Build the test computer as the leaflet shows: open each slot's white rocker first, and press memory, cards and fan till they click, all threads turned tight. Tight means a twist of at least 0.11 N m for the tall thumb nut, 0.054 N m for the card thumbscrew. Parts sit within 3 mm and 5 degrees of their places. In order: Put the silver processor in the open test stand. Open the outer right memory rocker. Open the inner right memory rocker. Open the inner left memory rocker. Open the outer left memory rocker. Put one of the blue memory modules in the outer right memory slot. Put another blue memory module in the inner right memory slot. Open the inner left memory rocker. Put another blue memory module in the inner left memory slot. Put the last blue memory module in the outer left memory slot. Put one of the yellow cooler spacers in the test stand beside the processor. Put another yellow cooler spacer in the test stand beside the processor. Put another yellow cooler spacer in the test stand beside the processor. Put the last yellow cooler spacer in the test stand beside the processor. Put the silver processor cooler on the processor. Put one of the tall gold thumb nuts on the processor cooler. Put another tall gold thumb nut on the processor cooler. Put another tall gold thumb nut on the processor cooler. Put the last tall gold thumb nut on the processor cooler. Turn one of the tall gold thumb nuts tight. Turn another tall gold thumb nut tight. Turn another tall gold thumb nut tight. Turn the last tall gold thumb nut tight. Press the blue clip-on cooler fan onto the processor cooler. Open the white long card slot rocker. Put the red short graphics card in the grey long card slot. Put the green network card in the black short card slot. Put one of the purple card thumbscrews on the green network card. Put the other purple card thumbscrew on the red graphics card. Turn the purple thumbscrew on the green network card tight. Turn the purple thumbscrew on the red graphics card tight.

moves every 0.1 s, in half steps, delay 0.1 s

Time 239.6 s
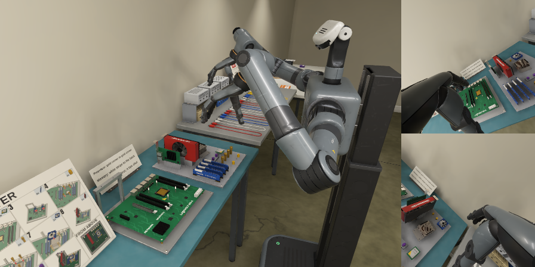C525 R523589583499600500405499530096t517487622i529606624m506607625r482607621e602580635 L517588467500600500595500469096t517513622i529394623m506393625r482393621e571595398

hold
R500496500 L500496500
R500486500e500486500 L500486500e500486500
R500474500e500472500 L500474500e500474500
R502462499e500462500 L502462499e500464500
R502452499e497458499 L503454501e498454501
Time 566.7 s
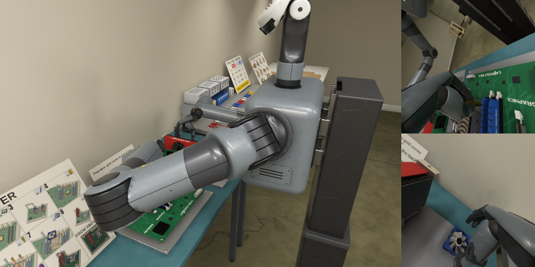C525 R477660582500600499411500545076t517500623i528593625m506593625r487541567e578619531 L467656462488590542404501471004t519463623i525441625m506443625r486458556e458582355

Lt499477490i498519492r500499500
L501500497500504500500
hold
hold
L503500496500498500500t497479491i499518493m500512494
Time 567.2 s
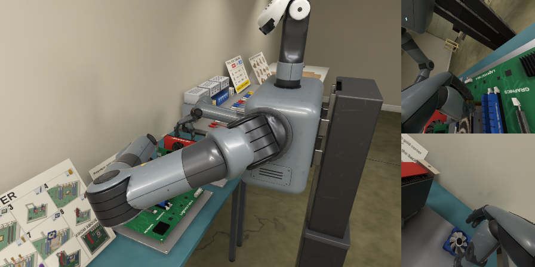C525 R477660582500600499411500545076t517500623i528593625m506593625r487541567e578619531 L467656463496590543401502487004t520462623i525440626m506444625r486457556e457584359

L503500496500496500500t498490497i499508498m500505498
L503498496500494500500t500501500i500499500m500499500
L504496498500492500500
L504494498500484500500t500501499i500499499m500499499
L504492498501474502500t500501500i500498500m500499499
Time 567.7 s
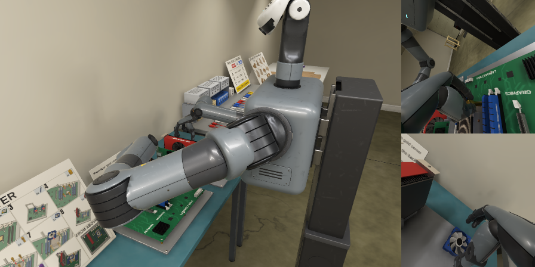C525 R477660582500600499411501545076t517500623i528593625m506593625r487541567e578619531 L467656463494590542402502482008t520465623i525439626m506441626r486457556e458584358

L504496498501460502500t500503500i500496500m500497499e507480470
L504500500500448500500t498506500i500495499m500495499r500502504
L504500500500442500500t498505500i500498499m500495499r500503506
L507500501501440502500r500502507
L509498505503442501500t499501501i500501500m500499500r500501506e536560465
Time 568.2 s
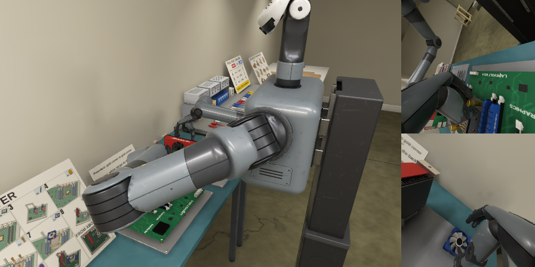C525 R477660582500600499411500545076t517500623i528593625m506593625r487541567e578619531 L467655462477591535417500445018t518470623i525434625m506436624r487459560e460580351

L510498506503442501500t499500501i500501500m500501501r500500504e553598467
L504498505503440501500e560604477
L503498505501428502500m500501500r500500501
L502500508501410502500r500500501
L501498511502396504500
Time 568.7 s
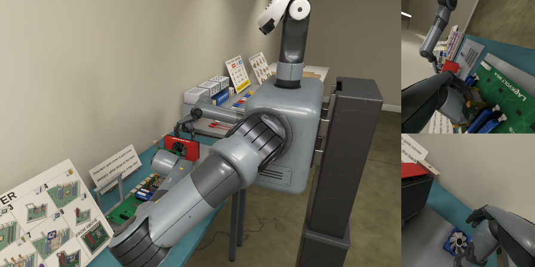C525 R477660582500600499411500545076t517500623i528593625m506593624r487541567e578619531 L469655463461590517461500408018t517471624i525435625m506436625r487460566e473603345

L499498512502390504500
L500498509501396502500
L500498509499410503500
L501498506499436503500e529534577
L501500502499470503500
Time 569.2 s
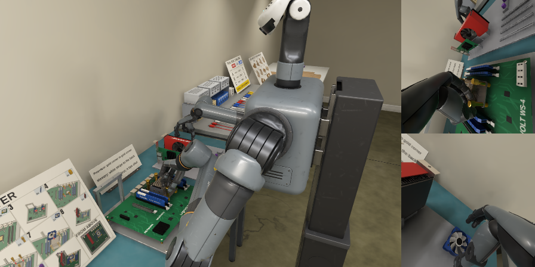C525 R477660582500600499411500545076t517500623i528593625m506593625r487541567e578619531 L469654464462590479550501414018t517470624i525436625m506436624r487460567e493630366

hold
hold
hold
hold
L501502502t500496500i500503500m500502500
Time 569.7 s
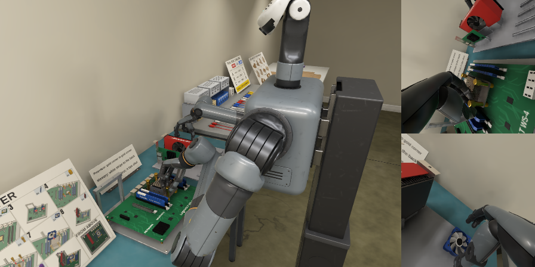C525 R477660582500600499411500545076t517500623i528593625m506593625r487541567e578620531 L469654464464589474561502421018t517470624i525436625m506436624r487460567e494632370

L501504502t500494500i500505500m500505500
L500504500500502500500t500494500i500505500
L499504498500506500500t500494500i499505500m500505500
L499504498500512500500t500500499i499505500m500505500
L501502497499522498500t500494498i500503499m500502499
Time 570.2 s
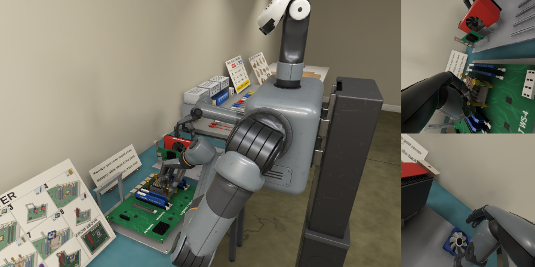C525 R477660582500600499411500545076t517500623i528593625m506593625r487541567e578620531 L469655464463589474560502420009t517466624i525440625m506440625r487460567e494631370

L500502496499542498500t502483494i499507497m500506497r500500498
L501502493500560500500t503473489i499512495m500510494r500500497
L501500493500566500500t503470487i499513494m500512494
L497500495502568499500r500500497
L498500496502570499500t502474489i499515494r500500497e448426439
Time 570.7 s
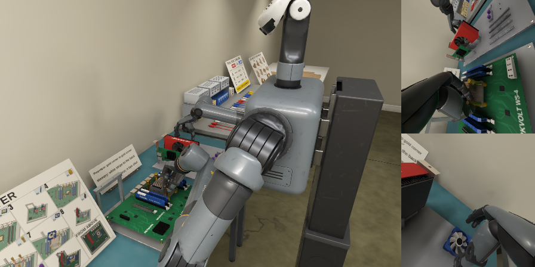C525 R477660582500600499411500545076t517500623i528593625m506593625r487541567e578620531 L469655464456589491521500402005t518463623i525441625m506442624r487460564e487624356

L498500496500570500500
L496502497499570498500t499476489m500513493r500500497
L498502496499570498500
L498502496499568498500
L497502499499568498500t496478490i499517493m500512493r500499498
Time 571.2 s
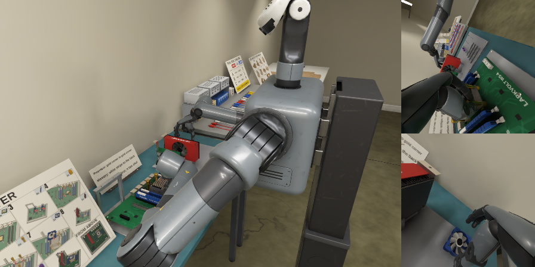C525 R477660582500600499411500545076t517500623i528593625m506593625r487541567e578619531 L468656463460590518458500409003t521460622i525440625m506442625r487459560e472601345

L496502497500566500500
L495502498500562500500e462438532
L495504498499562498500t494479491r500499498e476476534
L496502497499566498500
L499502498499564498500
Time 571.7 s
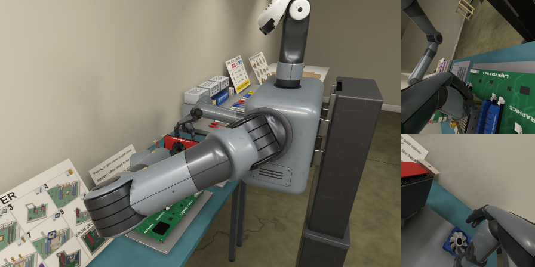C525 R477660582500600499411500545076t517500623i528593625m506593625r487541567e578620531 L467656462478590537414500449002t522459622i525438625m506443625r487458558e460581351

L498502501500556500500t492481492i498519493r500499500
L502500499500538500500
hold
L504502500500506500500t490482492m500513492
Li499515493m500516490
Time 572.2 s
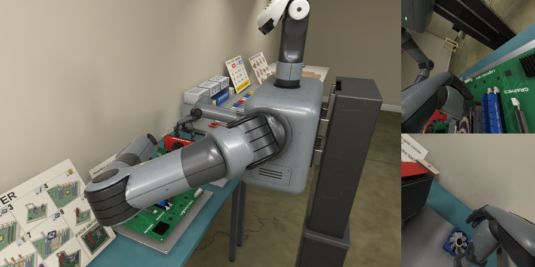C525 R477660582500600499411501545076t517500623i528593625m506593624r487541567e578619531 L467656462495590542401501486001t522459622i525441625m506441625r486457557e457583359

Li499511495m500518490
Lt496482492i500507497m500517491
L500498509500498500500t498492497i500503499m500508496
R502502504 L501498511501496502500t501500500i500499500m500500501
L501498511501494502500t500501500m500499500
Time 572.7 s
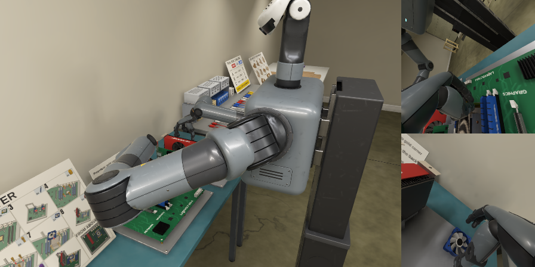C525 R477660582500600499410500545076t517500623i528593625m506593625r487541567e578619531 L467656461496591542401502486001t518460623i524446623m506439626r486457557e457583358

L500494509501492502500t499502500i500498500m500498500
L502494508500486500500i500497500m500498499
R498500501 L501494506500478500500t498503500i500496501m500496500
L502496504501462502500t498506500i501493501m500498499r500502504
L504498503501448502500t497507500i501493501r500501505
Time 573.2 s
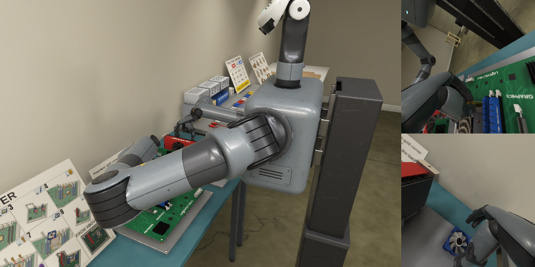C525 R477660582500600499411501545076t517500623i528593625m506593625r487541567e578619531 L467655462491591541403501476009t519465623i525442623m506436626r486457557e458582356

L504500503501440502500i501494501m500501499r500501505
L505500502500440500500t499502501i500497501r500501505
L509498505502442499500i500500501m500501500r500501505e530546465
L509498505503442501500t500499500i500502500r500501504e548586466
L506498504503440501500e557600476
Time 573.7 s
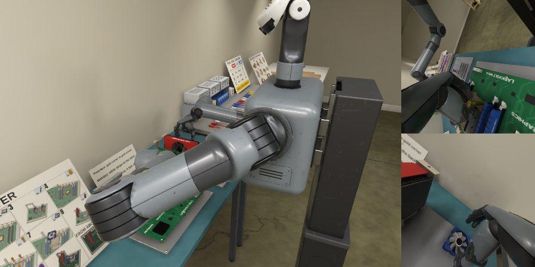C525 R477660582500600499411501545076t517500623i528593625m506593625r487541567e578620531 L468655463471591530428500430020t516471624i525434625m506435625r487459564e462585348

L504498505501430502500
L504500507502414504500
L501500511502398504500
L498498510501390502500
L498496510499394503500
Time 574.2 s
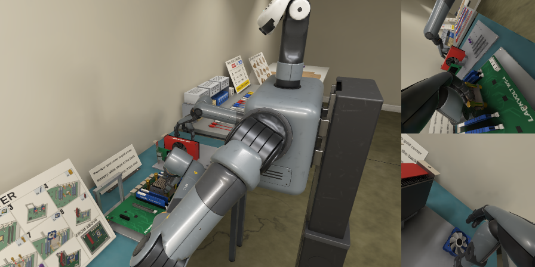C525 R477659582500600499411500545076t517500623i528593625m506593625r487541567e578619531 L469655464457590503493500400018t516470624i525436625m506436625r487460567e481615349

L497496508500406504500
L498498505500428504500e536540583
L501500502499462503500
hold
hold
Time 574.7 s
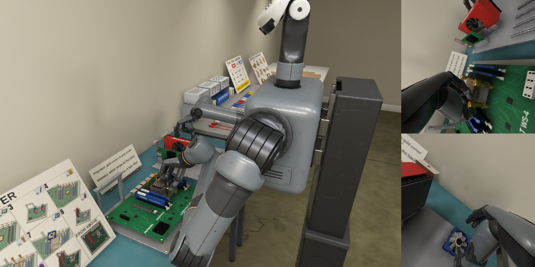C525 R477660582500600499411500545076t517500623i528593625m506593625r487541567e578619531 L469654465464590474560501420018t516470624i525436625m506436625r487460567e493631370

hold
hold
L500502500t500499500i500503500m500502500
L500504500t500495500i499506500m500505500
L499506498500502500500m500505500
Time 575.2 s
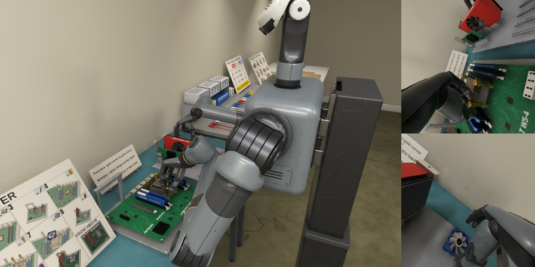C525 R477660582500600499411500545076t517500623i528593625m506593625r487541567e578619531 L469654465464589473561501421017t516470624i525437625m506436625r487460567e493631371

L499504498500504500500t500495500i499506500m500505500
L501502497500512500500t500501500i500502500m500505500
L501502497500522500500m500506500
L502502495499542498500t501489497i499507498m500504498r500500499
L501502493499560498500t503477492i499512495m500508495r500500497
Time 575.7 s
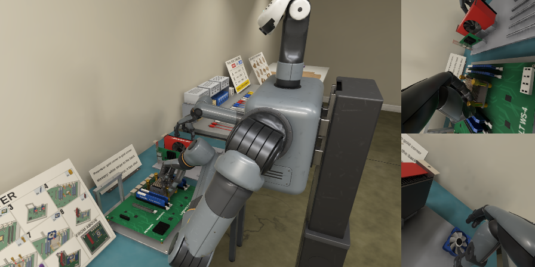C525 R477660582500600499411500545076t517500623i528593625m506593625r487541567e578619531 L469655465461589477553501415010t516468624i525441626m506443626r487460567e492630367

L502502490502566499500t504470487i499516493m500511492e459446424
L501500493502568499500t503472488i499517493m500511493r500500497
L499500494500570500500t502475489r500500497
R501502502 L500500496500570500500t500479491i499518493m500510494r500500497
L500502496499570498500t499478491i498519492m500511494r500500497
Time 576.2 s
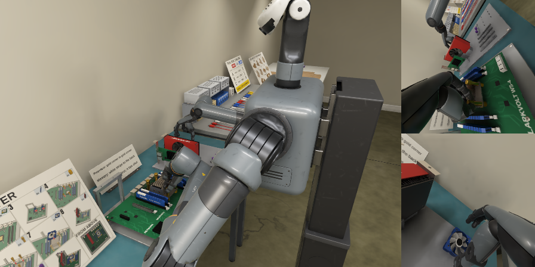C525 R477659582500600499411500545076t517500623i528593625m506593625r487541567e578619531 L468655463456590502495500400004t519463622i525440626m506443624r487460563e481616349

L500502496499570498500t498477491i498521492m500511494r500500497
L500502496499568498500t496478491i498521491
L500502496499568498500i498522491r500499498
L500502496499566498500t493481491i498523490r500499498
L497504495499560498500e462436532
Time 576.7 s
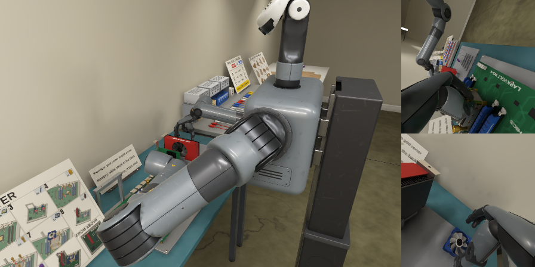C525 R477660582500600499411500545076t517500623i528593625m506593625r487541567e578619531 L467655463466590528436500423001t523460622i525439626m506445625r487459558e465589346

L497502495498562501500e478478533
L498502496500568500500t491482492i498524490r500499499
L500502496499564498500t489484493i498525489
L502500495499556498500
L505500496500538500500
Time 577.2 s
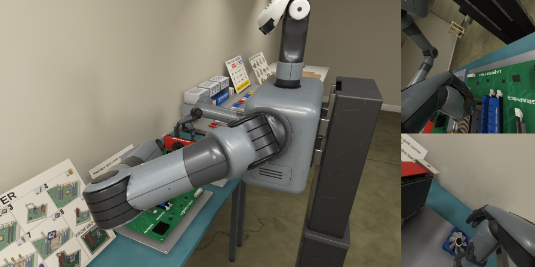C525 R477660582500600499411501545076t517500623i528593625m506593625r487541567e578619531 L466656463488590542405501470000t524459621i525437626m506447624r487458556e458582356

L505500496500518500500t488483493r500499500
Lt495479491i498525490m500504497
L502498490t504480492i498523491m500501499
Lt507481493i498520492m500502499
R498498496 L499498489499498503500t503491497i499509497m500501499
